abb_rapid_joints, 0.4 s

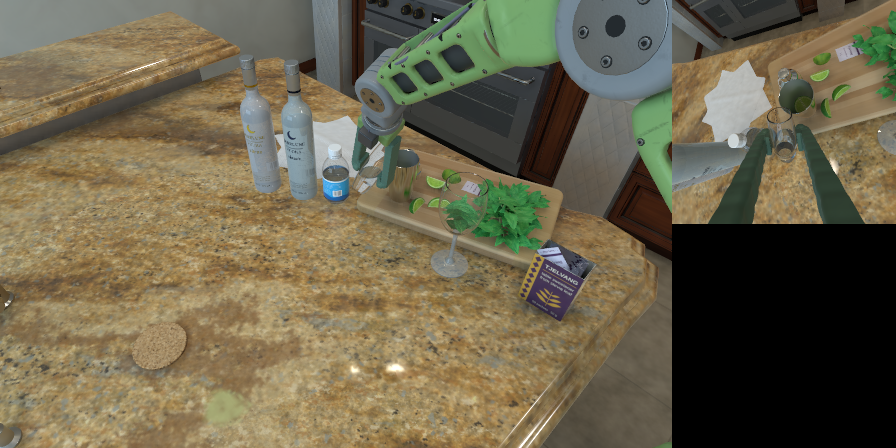R joints 12 46 81 -27 30 -90, 835 -237 146, 38 -31 -87, -92 -20 -33, 45. Torso joints 93. Camera 291 328 738, 55 -46 -70, -66 -75 -3
MoveAbsJ [12.2,45.8,80.5,-26.5,29.9,-90.2], vmax, fine, tool0;
g_MoveTo 45.0;
Set_torso [93.0];

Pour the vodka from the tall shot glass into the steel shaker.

MoveAbsJ [17.8,45.2,78.9,1.5,30.5,-114.4], vmax, fine, tool0;
g_MoveTo 37.5;
